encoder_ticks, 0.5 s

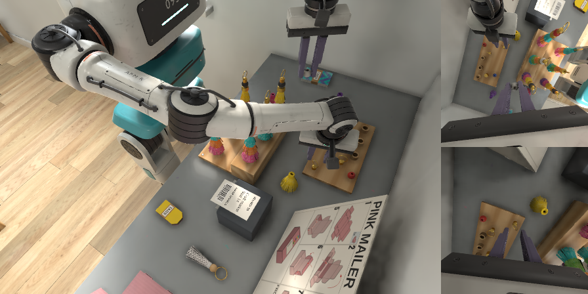R joints 83 0 -104 46 -72 68 -63, 556 35 79, -7 25 -97, -97 -26 0, 33. L joints 110 34 -101 101 106 -88 5, 447 137 273, 1 0 -100, -87 -50 -1, 21. Torso joints 404. Base. Camera 610 -468 773, -37 46 -81, 84 54 -8
2990,2052,867,2570,1232,2820,1327,33,3305,2439,900,3202,3255,1051,2107,21,404,0,0,2048

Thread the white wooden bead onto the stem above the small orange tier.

2990,2052,868,2571,1232,2820,1328,33,3353,2382,937,3383,3314,1084,2338,19,404,0,0,2048
